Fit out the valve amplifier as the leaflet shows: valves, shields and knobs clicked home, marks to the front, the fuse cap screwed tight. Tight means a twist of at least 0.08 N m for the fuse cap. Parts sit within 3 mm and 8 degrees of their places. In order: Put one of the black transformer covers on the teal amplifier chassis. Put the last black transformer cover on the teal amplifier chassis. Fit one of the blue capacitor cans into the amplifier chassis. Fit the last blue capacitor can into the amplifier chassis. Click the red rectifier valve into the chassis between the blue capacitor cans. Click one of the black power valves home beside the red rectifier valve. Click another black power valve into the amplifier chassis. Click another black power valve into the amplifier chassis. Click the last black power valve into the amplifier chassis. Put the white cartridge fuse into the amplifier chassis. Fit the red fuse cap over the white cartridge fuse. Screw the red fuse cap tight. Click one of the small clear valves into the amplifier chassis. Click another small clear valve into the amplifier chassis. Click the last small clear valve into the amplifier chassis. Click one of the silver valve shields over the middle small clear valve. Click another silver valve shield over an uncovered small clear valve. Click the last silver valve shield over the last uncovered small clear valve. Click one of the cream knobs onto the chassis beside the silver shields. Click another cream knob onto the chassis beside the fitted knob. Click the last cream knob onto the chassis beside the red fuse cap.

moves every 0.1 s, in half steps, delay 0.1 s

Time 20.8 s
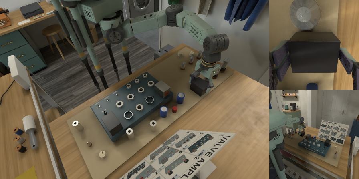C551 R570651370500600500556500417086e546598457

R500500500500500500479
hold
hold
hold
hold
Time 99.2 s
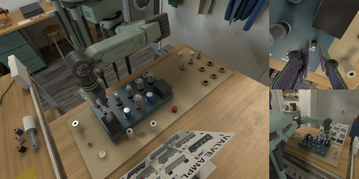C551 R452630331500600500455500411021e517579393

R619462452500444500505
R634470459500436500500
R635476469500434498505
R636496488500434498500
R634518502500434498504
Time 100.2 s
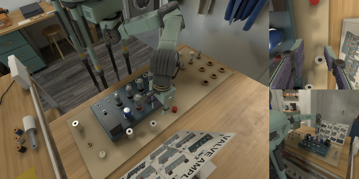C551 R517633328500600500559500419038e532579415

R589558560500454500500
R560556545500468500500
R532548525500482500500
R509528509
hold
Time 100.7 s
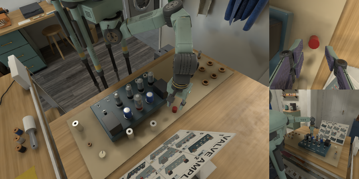C551 R534647339500600500581500441041e539584429

hold
R500500498
R500504498500500500496
R500520500500496500500
R500536500500492500494
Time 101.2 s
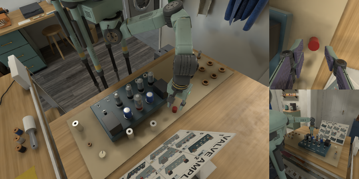C551 R534648339500600500581500441038e540584430

R500540500500492500500
R500534500
R500520500
hold
hold
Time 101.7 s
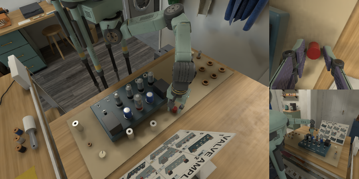C551 R534655339500600500583500445034e541588429

R500500500500500500485
hold
hold
hold
hold
hold
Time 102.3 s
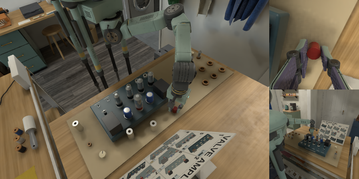C551 R534655339500600500583500445024e541588429

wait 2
R494468495500496500500
R485440489500486500500
R455424466500462498500
R425434443502434500500e469474437
R398436431500414500500e463480421
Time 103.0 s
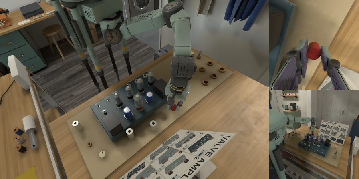C551 R532648338500600500587500451023e538583427

R389442436500406500500e461486422
R384442450500402500500e458482430
R383448462500400500500e459488436
R382450474500398500500e458482448
R381454486500398500500e460486452
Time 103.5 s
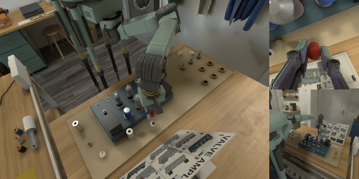C551 R502631322500600500594500535023e528578408

R380466500500400500500e463480465
R377482511500398502500e469490467
R379494526500400502500e472486476
R378500538500400502500e471480481
R386506546500408500500e480502476
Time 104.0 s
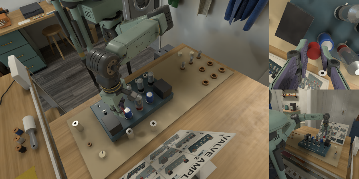C551 R470623323500600500531500595023e519574398

R397514549500418500500e486522471
R435530535502446502500e496526480
R466538521502470502500e501518490
R489530509e504512496
hold
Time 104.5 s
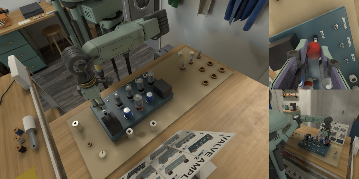C551 R449628332500600500473500596023e515576393

hold
hold
hold
R500516498
R500532498
R500538500
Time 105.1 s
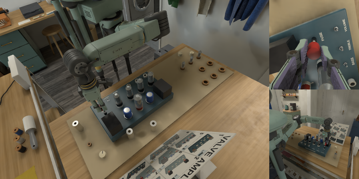C551 R449631333500600500472500596023e516577393

R500530502
R502522502
R500516500
R500510498
hold
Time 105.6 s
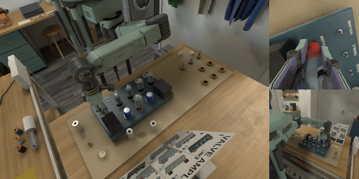C551 R449638333500600500472500596023e517580392

hold
R500500500
R500496500
R498500500
R498506500
R500508500
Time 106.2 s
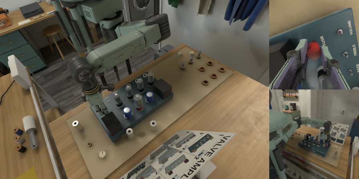C551 R449638333500600500472500596023e517580392

hold
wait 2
R500502500
R500504500500508500500
R500504500500548500500
R500502500500592500500
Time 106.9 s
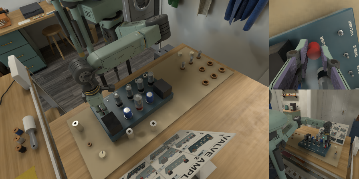C551 R449639333500600500474500597023e517580392

R500502498500618500500
R500502498500624500500e507540491
R500502498500626502500
R500502498500624502500
R500502498498624500500
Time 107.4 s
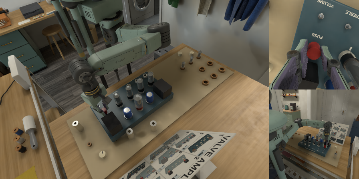C551 R449639333500600501564499577023e518588390

R500502498498626500500
R500502498500624502500
R498502498500624502500e500506498
R498502498500622502500
R498502498500624502500
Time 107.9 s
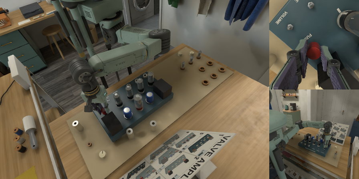C551 R449639333500600500598500479023e518593388

R498502500500626500500e502506500
R498502500500624500500e502490504
R498502500500624500500
R498502500500624500500
R498502500502624500500e500494502
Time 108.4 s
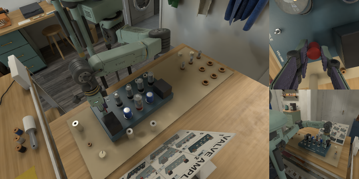C551 R449639332501600500525500403023e518593388

R498502500502622500500
R498502500500622500500
R498502500500624500500e500500500
R500502500500624500500e500484504
R500502500500624500500
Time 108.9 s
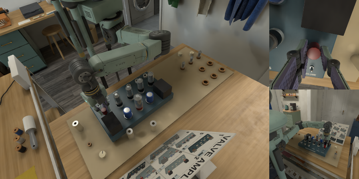C551 R449639333500600500426500433023e518594388

R500502500500626500500
R500502500500624500500e498494500
R500502500500624500500
R500502500500616500500
R500502500500574500500
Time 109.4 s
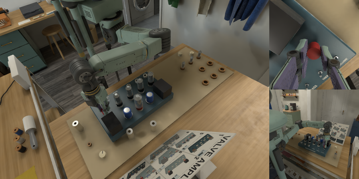C551 R449639333500600500406500535023e518593389

R500502500500532500500
hold
hold
R500502500500500500510
hold
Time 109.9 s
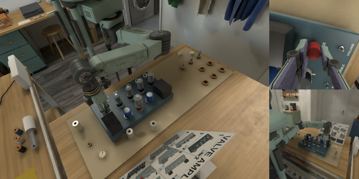C551 R449639333500600500423500564023e518595388

hold
hold
R500500500500490498500
R500500500500454498500
R500500498500414500500
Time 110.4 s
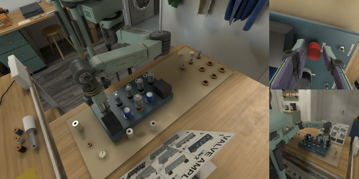C551 R449640333500600500422500563033e518595388

R500500498500390500500
R500500500500384500500
R500498500500386500500
R500498500500384500500
R500500500500386500500
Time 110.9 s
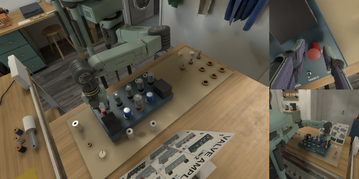C551 R449640333500600500402500478033e518589389

R500500500500386500500
R500500500500388500500
R500500500500386500500
R500500500500386500500e498488504
R500500500498386500500e500492504
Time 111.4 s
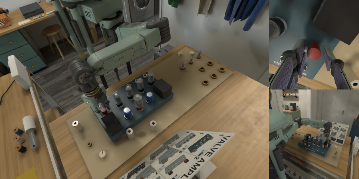C551 R449640333500600501467501406033e517582392

R500500500500388500500e500494502
R502500500500386500500e502504500
R500500500500386500500
R502502500500384500500e500502500
R500498500500386500500e502502500
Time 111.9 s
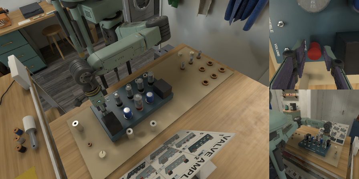C551 R449640333500600500563500422033e517581392

R500500500500384500500
R500500500500384500500e500504498
R500500500500386500500e502508498
R500500500500384500500e502512496
R502500500500388500500e500500500
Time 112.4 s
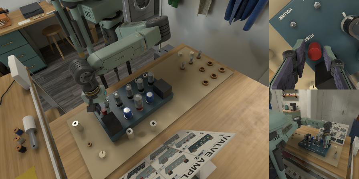C551 R449640333500600500599500512034e517582392

R500500500500412500500
R500500500500438500486
R500500500500468500500
R500500500500488500500
R500500500
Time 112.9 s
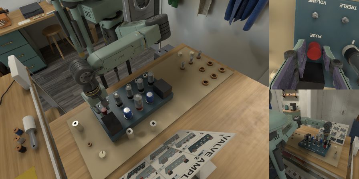C551 R449640333500600500569500572027e517580392

hold
hold
R498500500500500500495
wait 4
R498500500500548500500e505520494
R498500500500594500500
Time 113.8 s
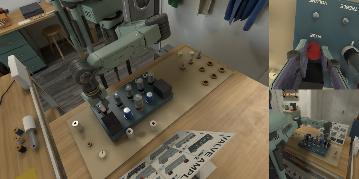C551 R449640333500600500570500572023e517580392

R498500500500620502500
R498500500500622502500
R498500500500622502500
R498500500500618502500
R498500500500622500500
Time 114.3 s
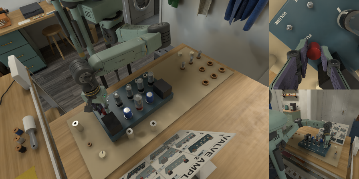C551 R449640332500600500597500476023e518587390

R500500500500618500500
R500500500502620500500e501534490
R500500500502620500500e501522494
R500500500500618500500e500494502
R500500500502620500500
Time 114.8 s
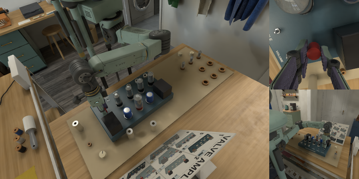C551 R449640332500600500527500404023e518594388

R500500500502620500500
R500500500500620500500e502504500
R500500500500618500500e500490502
R500500500500620500500
R500500500500620500500
